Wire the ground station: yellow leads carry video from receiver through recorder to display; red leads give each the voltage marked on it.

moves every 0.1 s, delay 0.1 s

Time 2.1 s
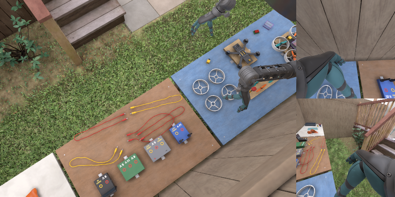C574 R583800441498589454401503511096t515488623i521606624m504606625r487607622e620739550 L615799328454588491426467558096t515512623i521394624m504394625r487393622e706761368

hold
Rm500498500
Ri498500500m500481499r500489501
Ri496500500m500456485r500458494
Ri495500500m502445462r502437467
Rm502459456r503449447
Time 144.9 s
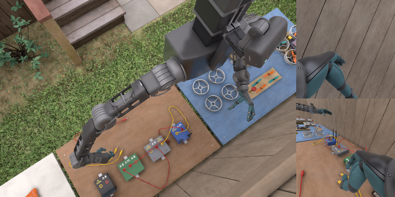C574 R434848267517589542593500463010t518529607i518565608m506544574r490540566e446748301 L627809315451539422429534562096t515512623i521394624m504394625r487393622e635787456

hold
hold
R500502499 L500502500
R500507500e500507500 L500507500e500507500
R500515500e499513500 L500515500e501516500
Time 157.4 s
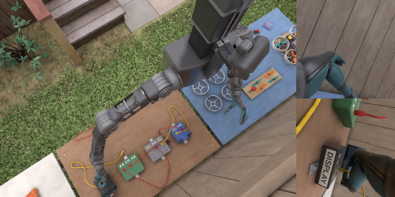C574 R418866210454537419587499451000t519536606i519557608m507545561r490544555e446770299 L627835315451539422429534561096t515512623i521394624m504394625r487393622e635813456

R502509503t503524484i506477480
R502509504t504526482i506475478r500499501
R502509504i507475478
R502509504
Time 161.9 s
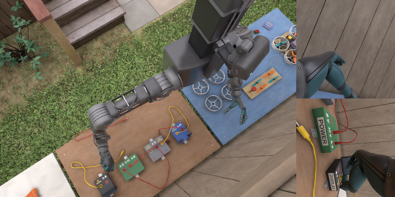C574 R428861240461565435573478435010t518529607i517565608m507543574r490540566e444747301 L628835315451539422429534562096t515512623i521394624m504394625r487393622e635813456

R509494521510512478500
R509496520510513478500
R509497519509514478500
R508497518509515478500
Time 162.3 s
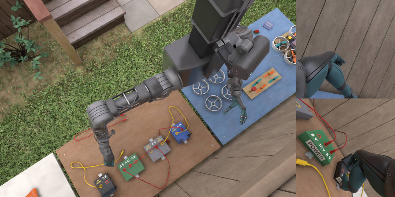C574 R432859250476584452550468420010t518529607i517565608m507543574r490540566e444739302 L627835315451539422429534562096t515512623i521394624m504394625r487393622e635813456

R508498518509515478500
R508499517509516478500
R508501517509516479500
R508502516509517479500
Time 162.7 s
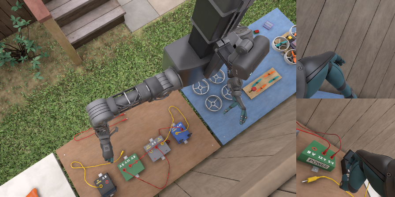C574 R437859258496594466520468407010t518529607i517565608m507543574r490540566e445735303 L628835315451539422429534562096t515512623i521394624m504394625r487393622e635813456

R509503516509518480500
R508504514509518480500
R508507514508518480500
R508511513508519481500
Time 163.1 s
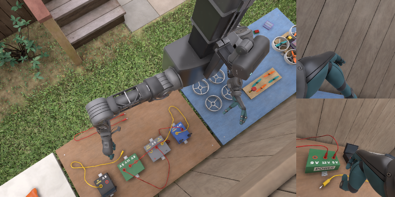C574 R441861264518596477487479403010t518529607i517565608m507543574r490540566e445733304 L628835315451539422429534562096t515512623i521394624m504394625r487393622e635813456

R509514512508519482500
R509516509507517484500
R507518507505514487500
R505519504503509492500
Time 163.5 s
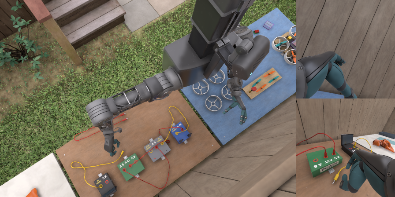C574 R445867269537591479459496409010t518529607i517565608m507543574r490540566e444736304 L628835315451539422429534562096t515512623i521394624m504394625r487393622e635813456

R505519502502504497500
R503515500
R502511499500500500500
R501507499
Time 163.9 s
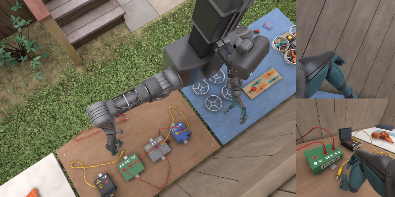C574 R447874270540589479453500412010t518529607i517565608m507543574r490540566e443743303 L628835315451539422429534562096t515512623i521394624m504394625r487393622e635813456

R500504500
hold
R500501500
hold
hold
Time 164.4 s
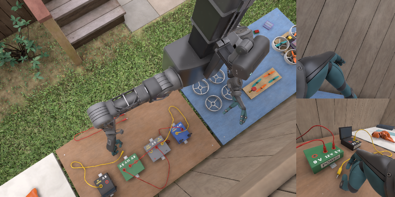C574 R447875270540589479453500412010t518529607i517565608m507543574r490540566e443746302 L627835315451539422429534562096t515512623i521394624m504394625r487393622e635813456

hold
R504500494
R509500488
R514500482
R515502480
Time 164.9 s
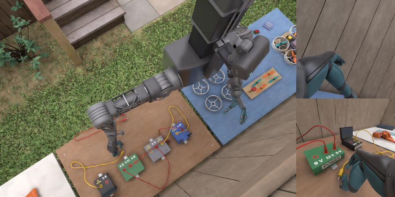C574 R449876267540589479453500412010t518529607i517565608m507543574r490540566e443746302 L627835315451539422429534562096t515512623i521394624m504394625r487393622e635813456

R513507482
R510512486
R506514492
R502514497
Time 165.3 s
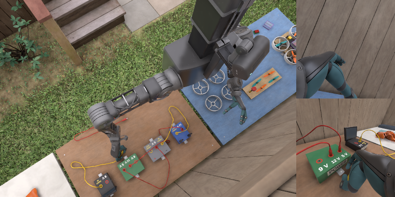C574 R454878260540589479453500412010t518529607i517565608m507543574r490540566e443748302 L627835315451539422429534561096t515512623i521394624m504394625r487393622e635813456

R501511499
R500508500
R500505500
R499503501
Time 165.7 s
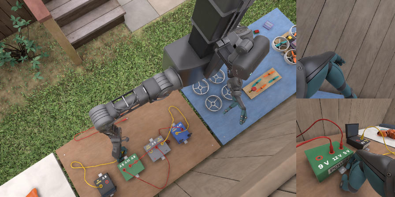C574 R455883259540589479453500412010t518529607i518565608m507543574r490540566e443753301 L627835315451539422429534562096t515512623i521394624m504394625r487393622e635813456

R498502502
R496502504
R492502506m499500501
R488501508
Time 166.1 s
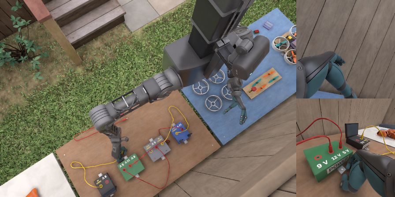C574 R454883259540589478453500412010t518529607i518564608m507543573r490540566e443754301 L627835315451539422429534562096t515512623i521394624m504394625r487393622e635813456

R487501508
R486501508t499500500
R488501506i500501500
R491500505
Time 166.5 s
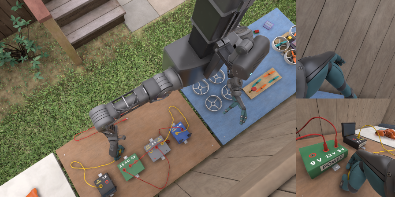C574 R449884262540589479453500412009t518529607i518564608m506543574r490540566e443754301 L628835315451539422429534562096t515512623i521394624m504394625r487393622e635813456

R496496503
R499491501
R501483499
R502477498501498500500
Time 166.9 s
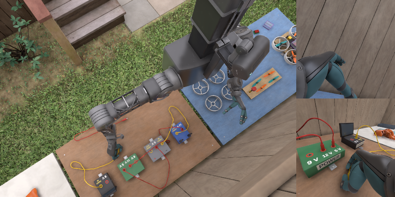C574 R447882263540589479453500412010t517529607i518565608m506543574r490540566e443752302 L628835315451539422429534562096t515512623i521394624m504394625r487393622e635813456

R500474497503491501500
R497474497506483503500e501470507
R495476497507477503500e502473506
R494478497507474503500e505479500
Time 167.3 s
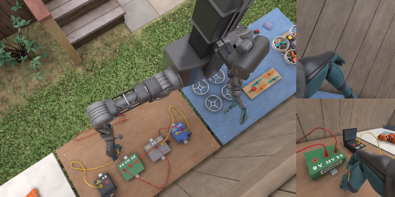C574 R447872262540591488465503406010t517529607i518565608m506543574r490540566e444741303 L628835315451539422429534562096t515512623i521394624m504394625r487393622e635813456

R493482498506473503500
R493486498505472502500
R494489498504471500500
R494492499504470499500
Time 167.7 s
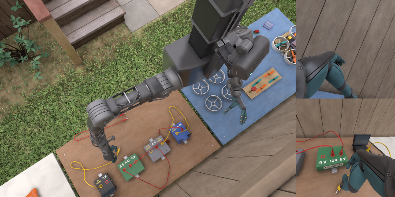C574 R444864262536592511503511401010t517529607i518565608m506543574r490540566e446734302 L628835315451539422429534562096t515512623i521394624m504394625r487393622e635813456

R495494499503470498500
R495497499501471497500
R495500499500471496500
R495503500499471495500
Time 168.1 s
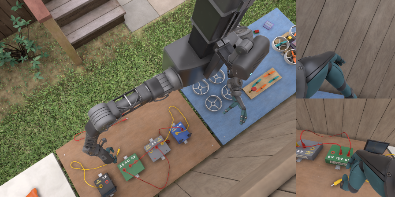C574 R442861263529591529544514412010t517529607i518565608m506543574r490540566e447738298 L627835315451539422429534562096t515512623i521394624m504394625r487393622e635813456

R496507501498471494500
R497512501498472493500
R498518502498477493500
R500521503498482493500
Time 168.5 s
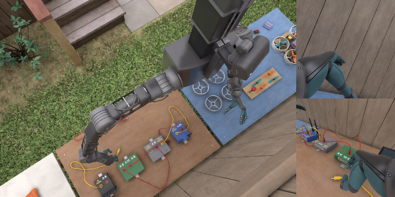C574 R440864263522590538578507438010t517529607i518565608m506543574r490540566e445751298 L627835315451539422429534562096t515512623i521394624m504394625r487393622e635813456

R501522503499488495500
R501520503499494498500
R501515502
R500511501
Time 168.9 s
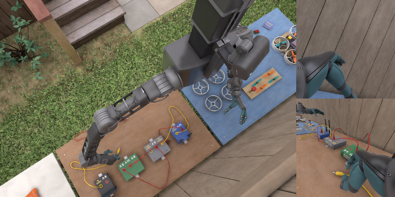C574 R440872265521589541588500453010t517529607i518565608m506543574r490540566e445767300 L628835315451539422429534562096t515512623i521394624m504394625r487393622e635813456

R500507500
R501504500
R500502500
R500501500
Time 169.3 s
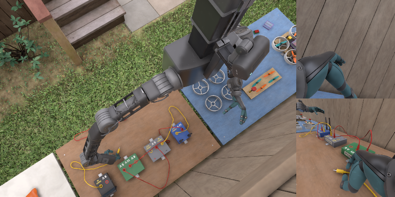C574 R440876265521589540588500453010t517529607i518565608m506543574r490540566e446770300 L628835315451539422429534562096t515512623i521394624m504394625r487393622e635813456

hold
hold
R500500500
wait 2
R503501502500499500500
R506502503500497500500
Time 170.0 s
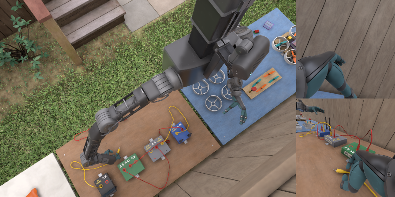C574 R440876265521589540588500453010t517529607i518565608m506543574r490540566e446771300 L628835315451539422429534562096t515512623i521394624m504394625r487393622e635813456

R507503504500495500500
R508503504500494500500
R508504503500494500500
R506506502500493500500
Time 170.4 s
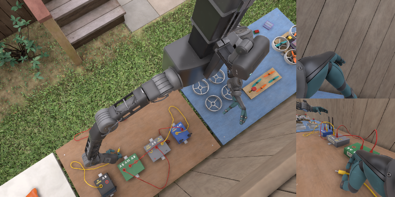C574 R442877267518589542591500459010t517529607i518565608m506543574r490540566e446770300 L628835315451539422429534562096t515512623i521394624m504394625r487393622e635814456

R505508503500494500500
R504509502500495500500
R503510501
R502510501
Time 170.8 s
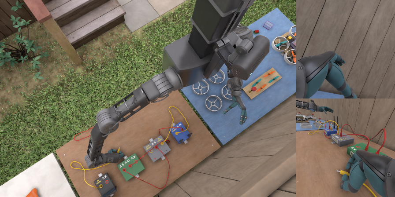C574 R444880268514589543594501467010t517529607i518565608m506543574r490540566e446773300 L628835315451539422429534562096t515512623i521394624m504394625r487393622e635813456

R501508500
R500506500
R499503500
R499503500
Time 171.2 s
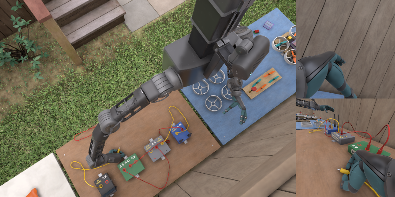C574 R445884268514589543595500468010t518529606i518565608m506543574r490540566e447777300 L627835315451539422429534562096t515512623i521394624m504394625r487393622e635813456

hold
R500502501
Ri499499501
hold
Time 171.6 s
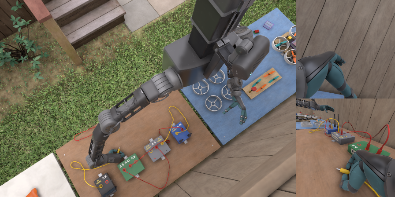C574 R445884268514589543595500468009t518530606i518565607m506543574r490540566e447777300 L627835315451539422429534562096t515512623i521394624m504394625r487393622e635813456

hold
hold
Rt499505500i500495500
hold
hold
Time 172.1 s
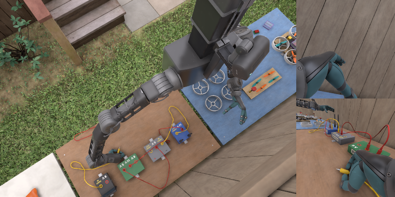C574 R445884268515589543595500468009t518530606i518564608m506543574r490540566e447777300 L627835315451539422429534562096t515512623i521394624m504394625r487393622e635814456

Ri501495500
hold
Rt500498500i501496500
Rt500499499i500500499
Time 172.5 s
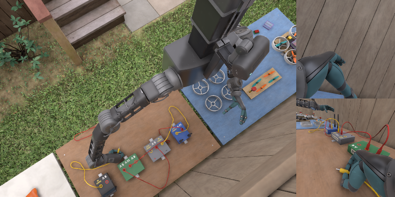C574 R445884268514589543595500468002t518534606i519558608m506543574r490540566e447777300 L627835315451539422429534562096t515512623i521394624m504394625r487393622e635814456

Rt500502499i500498499m501500497r500500497
Rt500503499i500499499
Rt500503499i500498499m500500497r500500497
Rt500503499i500497499m500500497r500500497
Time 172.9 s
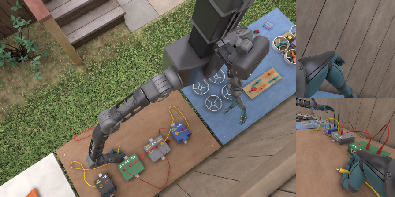C574 R445884268514589543595500468002t518534605i519558607m506543572r490540564e447777300 L627835315451539422429534562096t515512623i521394624m504394625r487393622e635813456

hold
Ri500497500m500500497r500500497
R500500501t501509496i502491496m500500497r500501498
R500496501t502519489i504483489
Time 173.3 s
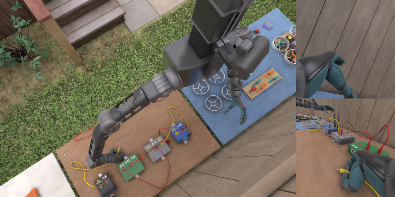C574 R445884268514589543595500468001t518534605i519557607m506543568r490541560e447777300 L627835315451539422429534562096t515512623i521394624m504394625r487393622e635813456

R500491501t503523485i505479485m500501498r500501498
R500486501t502520488i503483488m500500497r500501498
R502482501499498499500t501516491i503485491m500500497r500501497
R503477502496496497500t501512494i502488493m500500497
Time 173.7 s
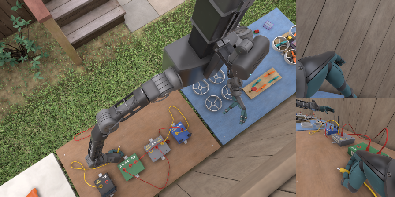C574 R445880268514589543595500468000t518536605i519557607m506544565r490542558e446772300 L627835315451539422429534562096t515512623i521394624m504394625r487393622e635814456

R505474503493493495500m500501498r500501498
R508473505489491494500i501487493
R512473506486488492500
R515474508483486490500t504513492m500501500
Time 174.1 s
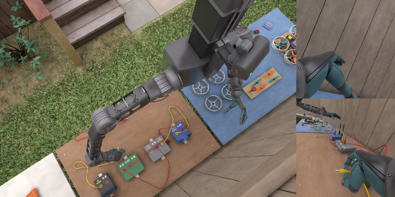C574 R448870269516592535597492477000t516536606i523556607m506544562r490543555e445759298 L627835315451539422429534562096t515512623i521394624m504394625r487393622e635814456

R518476509481485489500t503515492i502487492
R520479511480484489500
R520483511479484489500t502517490i503484490
R521486510478485490500t503520487i503481487
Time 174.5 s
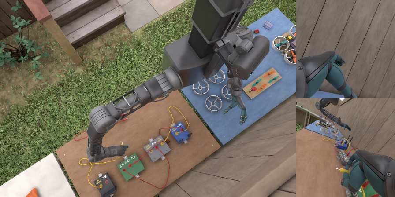C574 R456859272525596510596474507000t518536606i520556608m506545562r490543555e446745297 L627835315451539422429534562096t515512623i521394624m504394625r487393622e635814456

R522488510478486490500t504523485i504479485
R522490510478486490500t503519488i503482488
R523492510477487489500t502517489i503484489
R524494509477487490500t502519487i504482487
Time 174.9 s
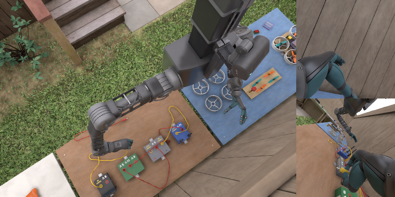C574 R466854275539591485588468536000t518536606i519556608m506545562r490543555e447737299 L628835315451539422429534562096t515512623i521394624m504394625r487393622e635814456

R525496508477488490500t503522485i505479484
R525497507476489490500
R526498505475489490500
R527501502475490491500t502518489i504482488m500500499
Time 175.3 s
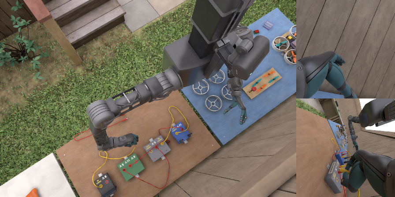C574 R477852278556575463575473560000t519536606i519556608m506545562r490543555e446736301 L627835315451539422429534562096t515512623i521394624m504394625r487393622e635813456

R529504498476491492500t502514492i503486491r500501499
R531507493477492492500t502512493i503488492r500501500
R531509486481493493500t501512493
R529510482487496496500
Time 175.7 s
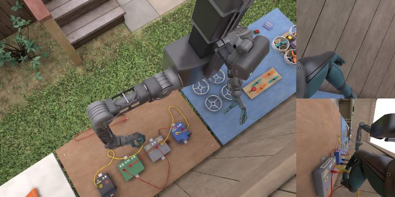C574 R491853275569552449564489576000t519536606i518556608m506545561r490544555e444741302 L627835315451539422429534562096t515512623i521394624m504394625r487393622e635813456

R523510481493498498500
R518509482
R513507486
R508505490
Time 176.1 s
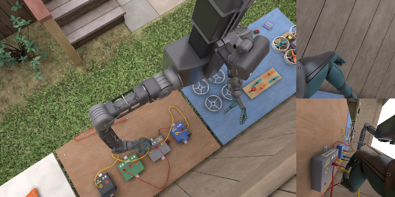C574 R500857267572545447562494579000t519536606i519556608m506545561r490544555e444749301 L627835315451539422429534562096t515512623i521394624m504394625r487393622e635813456

R505503494
R503502496
R502501498
hold
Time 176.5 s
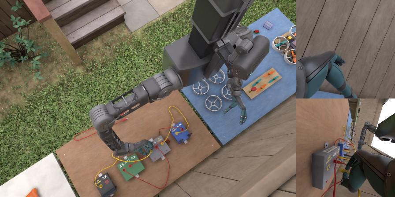C574 R502858265572545447562494579000t519536606i519556608m506545561r490544555e444752300 L628835315451539422429534562096t515512623i521394624m504394625r487393622e635813456

hold
R500500500
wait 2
R500502500498500499500
R500504500496500499500
R500506501495500498500
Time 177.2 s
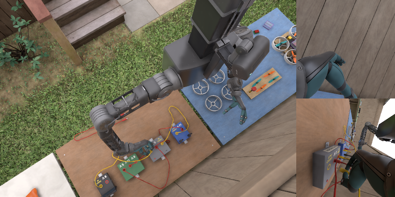C574 R502859265572543446562495579000t519536606i519556608m506545561r490544555e444753300 L627835315451539422429534562096t515512623i521394624m504394625r487393622e635813456

R500507500495500497500
R500507500494500497500
R500507500494500497500
R500506501495500497500
